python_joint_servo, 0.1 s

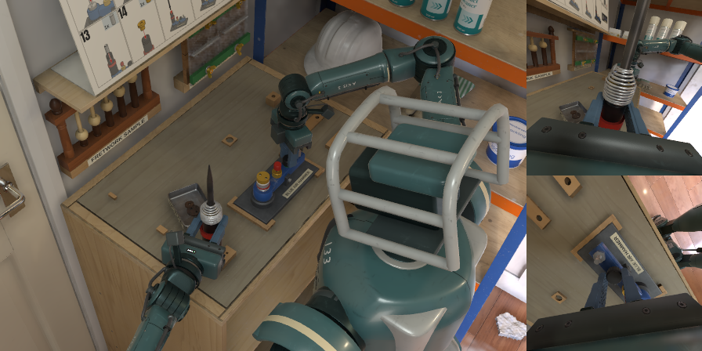R joints 109 59 -116 111 -84 77 163, 427 -275 969, -1 0 -100, -91 41 1, 26. L joints 81 66 -100 132 44 6 31, 386 44 1088, 32 -94 -9, -95 -32 0, 35. Torso joints 418. Base. Camera -122 599 2101, 38 -53 -76, -79 -61 4
right.servo_j([1.894, 1.023, -2.024, 1.930, -1.468, 1.352, 2.852])
right.gripper.move(0.026)
left.servo_j([1.410, 1.158, -1.737, 2.312, 0.761, 0.109, 0.537])
left.gripper.move(0.035)
torso.move(0.418)
base.move(0.000, 0.000, 0.000)

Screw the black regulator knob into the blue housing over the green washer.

right.servo_j([1.892, 1.021, -2.021, 1.927, -1.465, 1.358, 2.797])
right.gripper.move(0.018)
left.servo_j([1.407, 1.159, -1.732, 2.315, 0.763, 0.109, 0.536])
left.gripper.move(0.026)
